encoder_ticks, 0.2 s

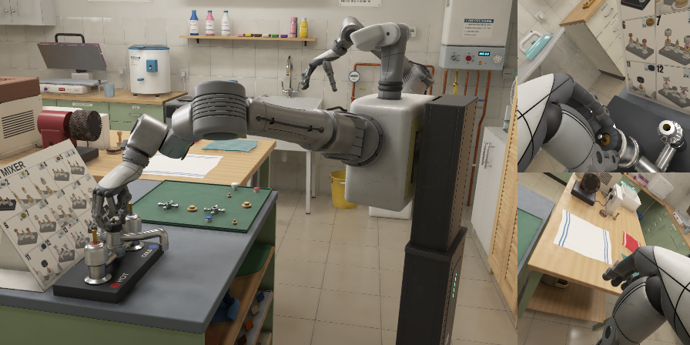R joints 27 97 16 111 -84 93 -150, 445 -400 1238, 0 0 -100, 100 0 0, 104, tips 9 -10 133, 25 112 135, 7 113 135, -11 113 131. L joints 88 96 -103 120 65 -88 128, 532 569 1000, 0 0 -100, -12 -99 0, 29, tips 15 -27 134, 25 -71 135, 6 -72 135, -11 -46 60. Torso joints 698. Base. Camera -351 1361 1464, 49 -82 -28, -86 -52 2
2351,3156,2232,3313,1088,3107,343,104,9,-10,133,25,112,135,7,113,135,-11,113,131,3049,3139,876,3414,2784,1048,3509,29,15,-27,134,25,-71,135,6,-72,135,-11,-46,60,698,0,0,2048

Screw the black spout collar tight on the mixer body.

2353,3157,2229,3312,1088,3105,342,104,9,-10,133,25,112,135,7,113,135,-11,113,131,3008,3225,880,3463,2660,1253,3257,13,18,-60,122,23,-53,129,6,-55,128,-11,-47,60,698,0,0,2048
